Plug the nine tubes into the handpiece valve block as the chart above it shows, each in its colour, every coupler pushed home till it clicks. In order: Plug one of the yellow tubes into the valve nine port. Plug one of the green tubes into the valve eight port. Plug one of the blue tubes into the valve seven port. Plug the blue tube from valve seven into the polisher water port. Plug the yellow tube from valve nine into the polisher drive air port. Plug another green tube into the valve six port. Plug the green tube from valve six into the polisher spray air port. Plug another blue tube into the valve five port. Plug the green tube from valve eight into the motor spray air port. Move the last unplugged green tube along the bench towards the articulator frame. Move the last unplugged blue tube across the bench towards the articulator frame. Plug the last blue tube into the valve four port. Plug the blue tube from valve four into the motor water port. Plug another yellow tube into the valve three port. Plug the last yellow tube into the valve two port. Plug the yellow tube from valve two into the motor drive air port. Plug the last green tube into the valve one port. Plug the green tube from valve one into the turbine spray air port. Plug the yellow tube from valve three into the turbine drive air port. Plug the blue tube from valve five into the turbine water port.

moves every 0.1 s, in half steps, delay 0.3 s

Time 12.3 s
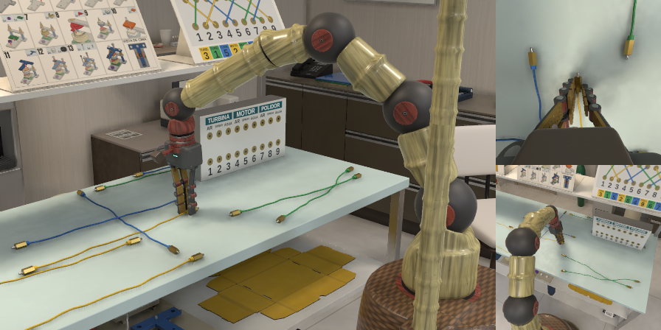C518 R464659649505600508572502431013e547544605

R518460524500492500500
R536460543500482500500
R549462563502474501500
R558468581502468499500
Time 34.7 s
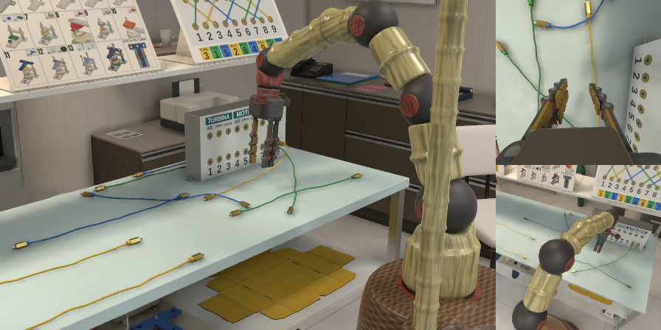C518 R511643702491599490423499564044e574539628

R484502452500460500500
R484502452502460501500
R484504452502460501500
R486502453500460500500
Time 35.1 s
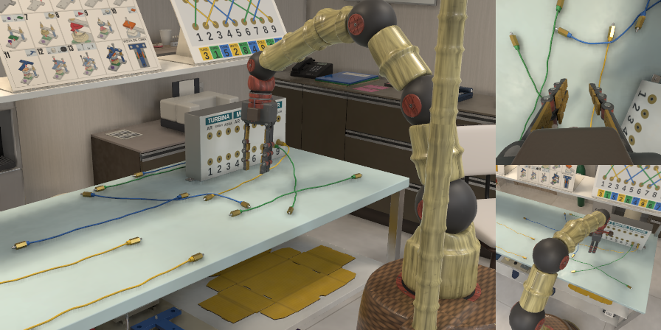C518 R508644693495599488408500539044e573538624

R486502453500460500500
R486502453500460500500
R484502452500460500500
R484500452502460501500
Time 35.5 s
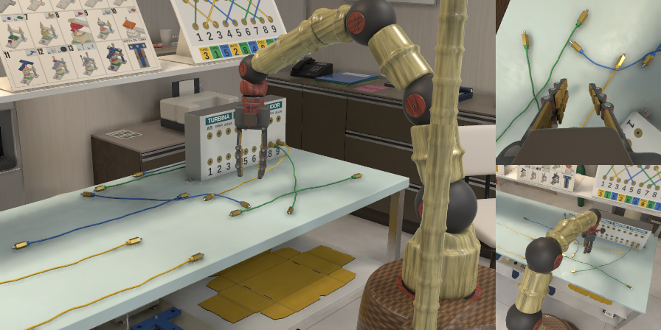C518 R504645682499599488400500507044e571536618

R484502452502460501500
R486504453500460500500
R487506457500460500500
R489508466499460502500
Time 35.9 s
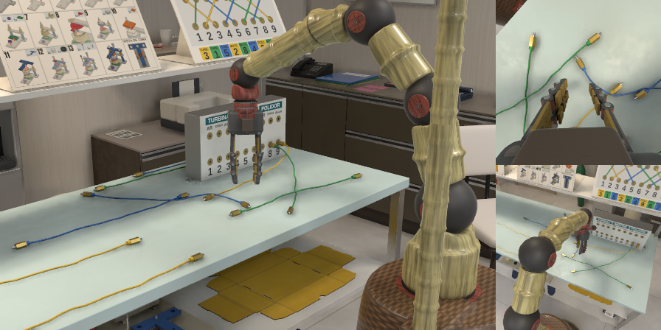C518 R500646672502599490402500478044e570535614

R493512473499460502500
R498516485500464500500
R500518494502470501500
R501510498501480502500
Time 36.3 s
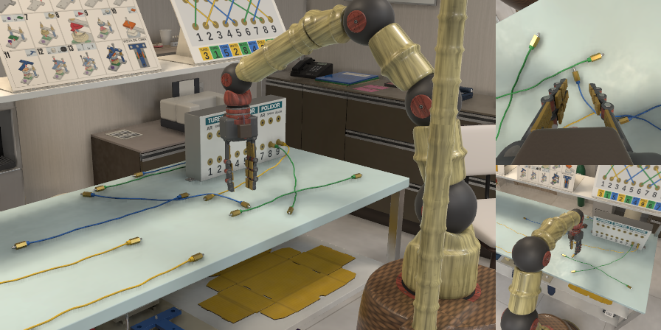C518 R498648665504599490411500455044e569535611

R502502499499492502500
hold
hold
R502496501
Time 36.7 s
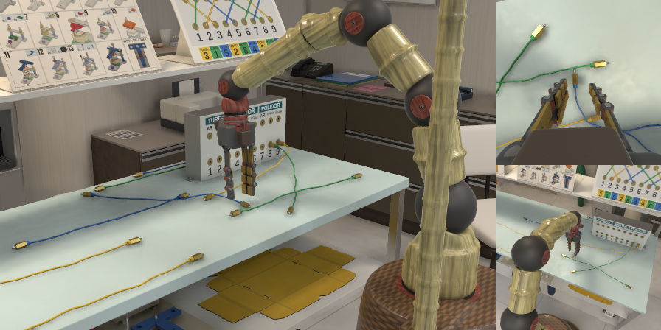C518 R497651663506600492421500439044e567535610

hold
R503496503
hold
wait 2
R504500501500496500500
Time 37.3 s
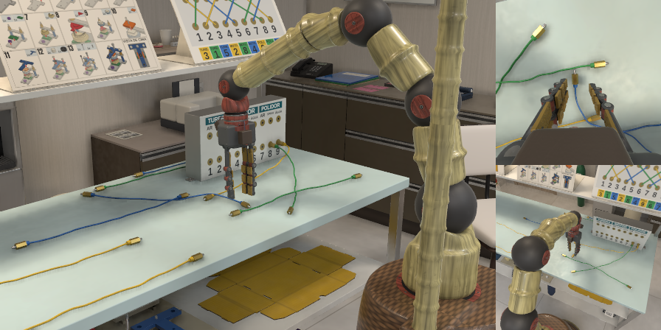C518 R497651664506599492421499439044e567535611

R504504501500492500500
hold
hold
hold
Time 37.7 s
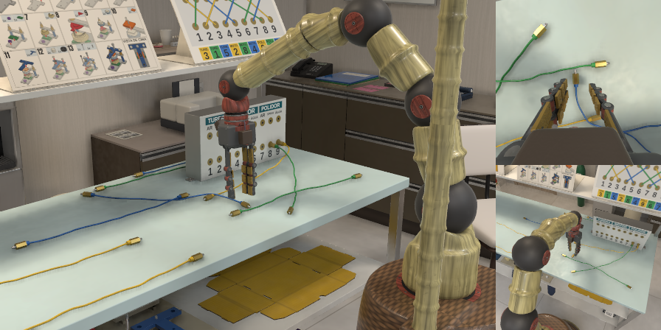C518 R498652664506599492422500437044e567536611

R504502499502500501480
R506508502502504501500
R508514502500506500500
R510518503500506500500
R508520502
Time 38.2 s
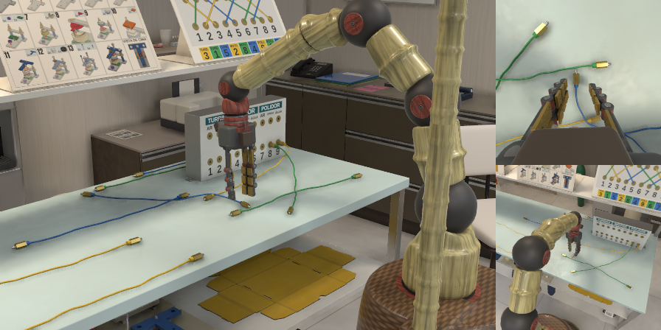C518 R498653664506600492423500436044e567536611

R504518501
R502512501
R502508499
hold
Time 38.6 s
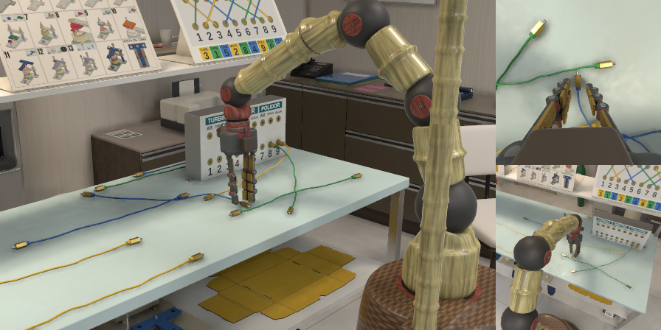C518 R499657664506600492421500439028e566537612

hold
hold
R502504499500500500476
hold
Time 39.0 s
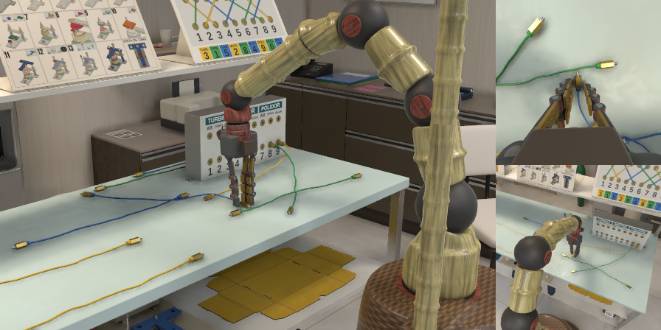C518 R499658664506600493421500439024e566537612

hold
hold
hold
hold
hold
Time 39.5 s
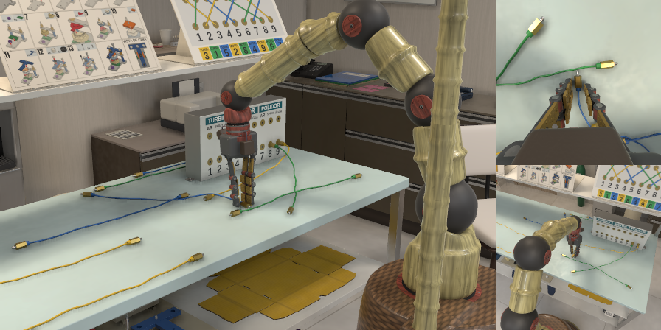C518 R499658664506600494421501439024e566537612

R501502498498500501500
hold
R502502499
hold
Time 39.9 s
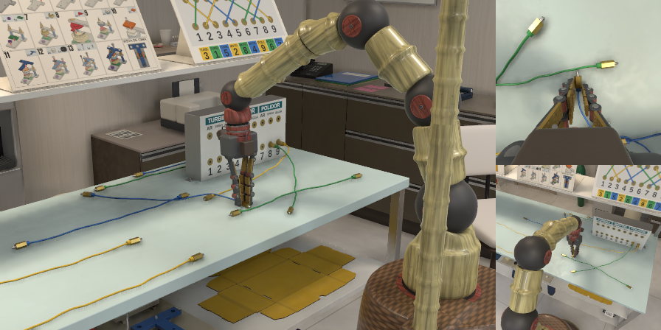C518 R499658665506600494421501439014e566537612

hold
R502492499
R504482499
R508466502498506499500
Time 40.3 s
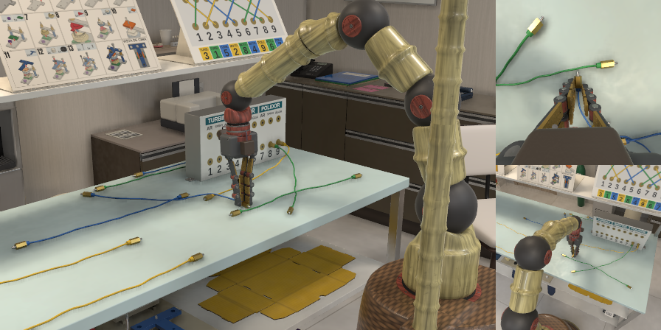C518 R499658665506600493421500439013e566537612

R514454502500514500500
R520446503500524500500
R528444506498530499500
R531442509498536499500
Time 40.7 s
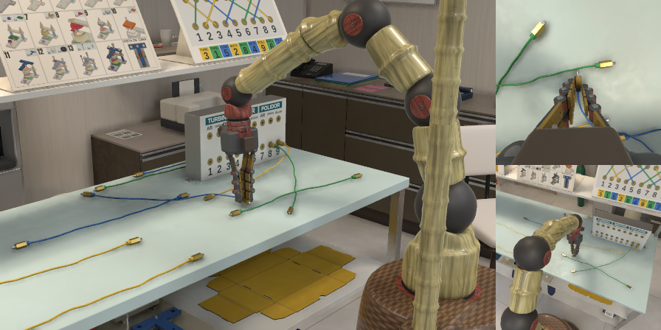C518 R499655665506600492419500441013e567536611

R533442509498540499500
R535442508498540499500
R535442508498540499500
R535446510499540498500
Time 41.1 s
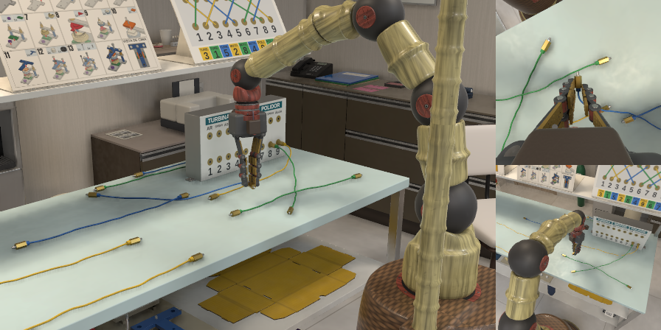C518 R504644666504600491408500461013e573532609

R536450514499540498500
R535456522498540499500
R537460531498540499500
R537466537498540499500
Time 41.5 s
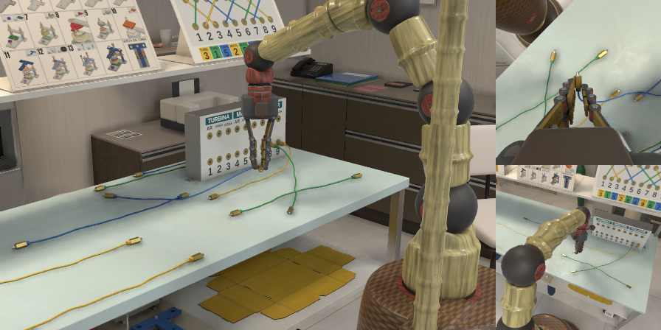C518 R511633668501599489401500489013e580528606

R538470542498540499500
R539472546500540500500
R539472546500540500500
R538472544500540500500
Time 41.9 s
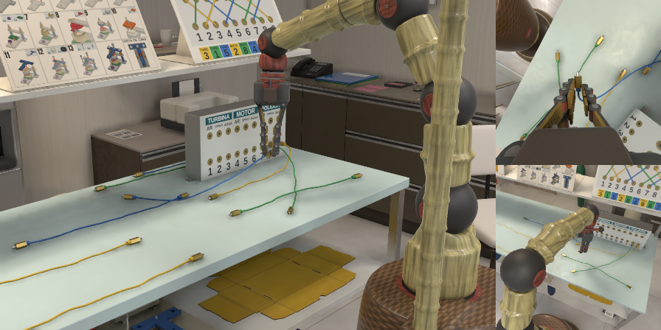C518 R518625674498599488402500518013e585527605

R538472544498542499500
R535476547500542500500
R530480550500540500500
R525486553500540500500
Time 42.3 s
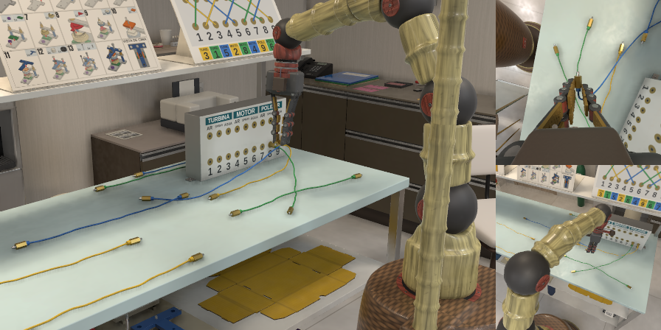C518 R526620684494599489411500546013e588526607

R520492555500540500500
R515500558500540500500
R510502559500540500500
R510502561500540500500
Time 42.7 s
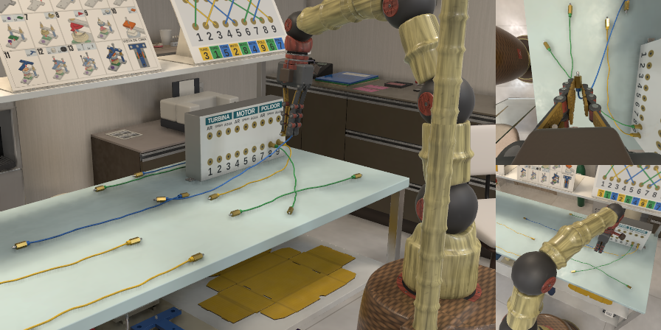C518 R532617695491599490428500570013e589527611

R510500561501540502500
R510500561501540502500
R510502559501542502500
R509508558500542500500
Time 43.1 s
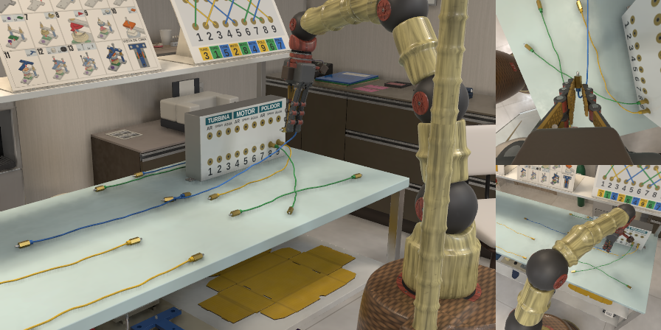C518 R534618707488599492451501587013e588530619

R505512555502540501500
R498520551502540501500
R495528546501540502500
R491534545501540502500
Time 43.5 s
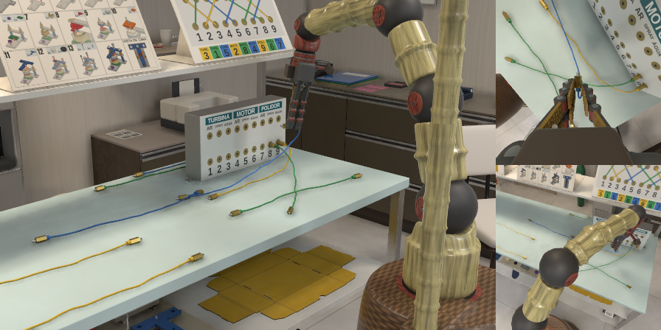C518 R535619720485599496478501598013e587533627

R492538543502540501500
R490538543502542501500
R488538542502540501500
R488538542501540502500
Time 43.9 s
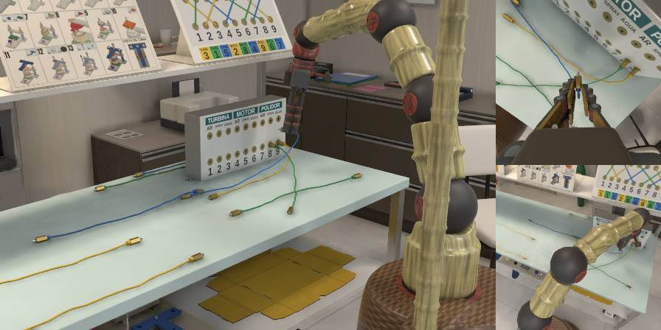C518 R534627732484599501511501599013e585539636

R487538540501540502500
R483540537502540501500
R478540533502540501500
R474540528502538501500
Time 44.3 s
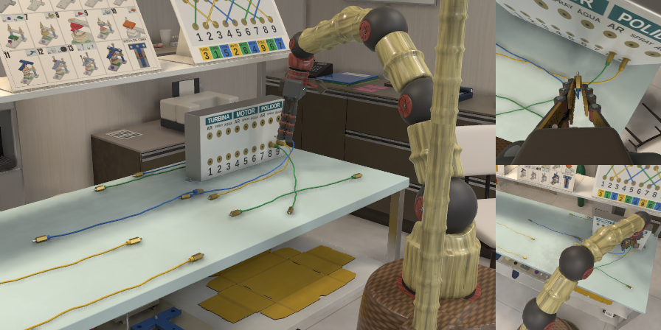C518 R532636741484599505539501592013e582545642

R474534526504534501500
R475526522502524501500
R476514520501514502500
R482506514502506501500
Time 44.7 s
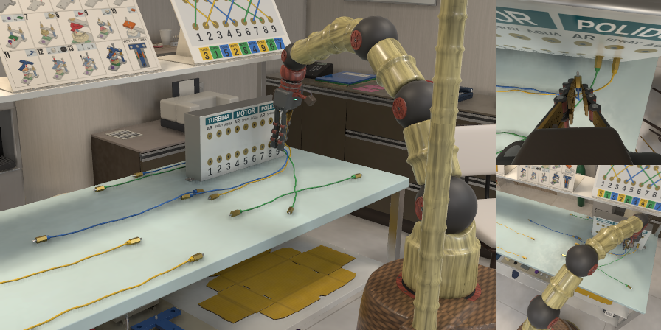C518 R527645748487599510562500578013e578551648

R490500507502502501500
hold
hold
hold
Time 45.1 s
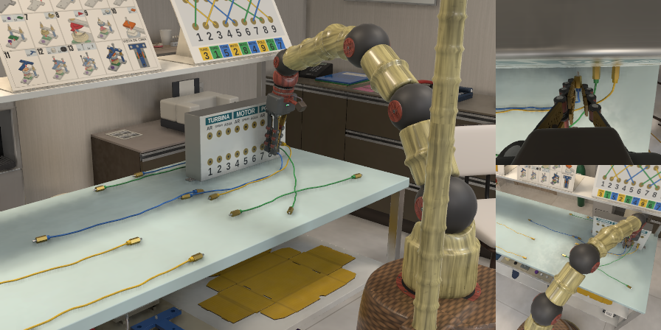C518 R523648752487598512567500574013e575554651

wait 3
R499496496
hold
R499496496
hold
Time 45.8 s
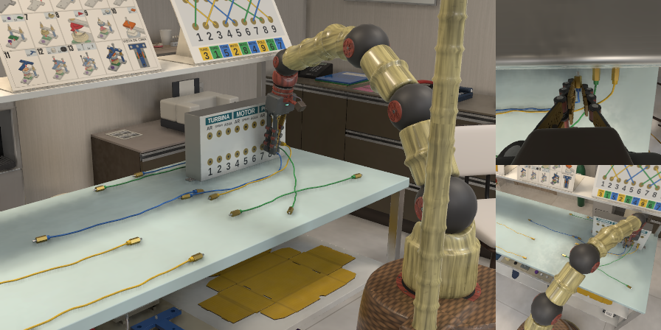C518 R523647752487598512567500574013e575554651

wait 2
R498496499500502500500
R493498502502502501500
R491498504502502501500
R493496504
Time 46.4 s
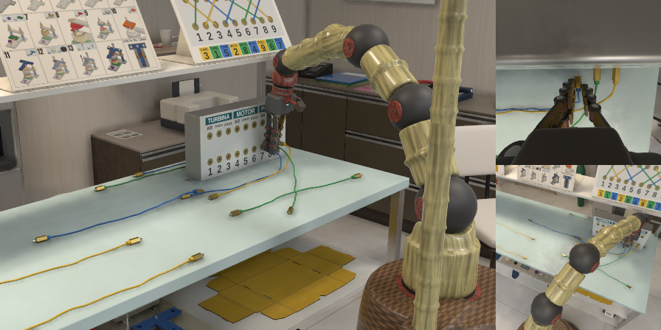C518 R522647752487598512567500574013e575554651

R495486505
R495480505
R492478506
R490480507
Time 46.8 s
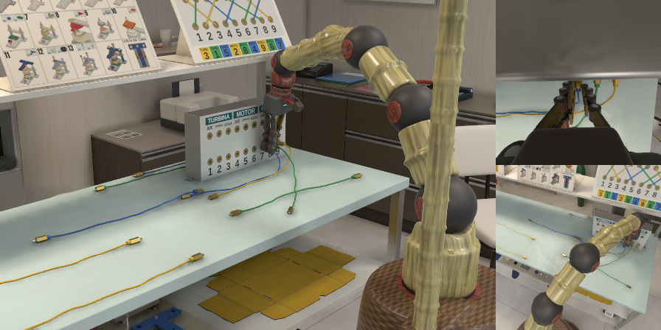C518 R521648753487598512568500573013e574556652

R489484509
R489488509
R490490507
R490492507
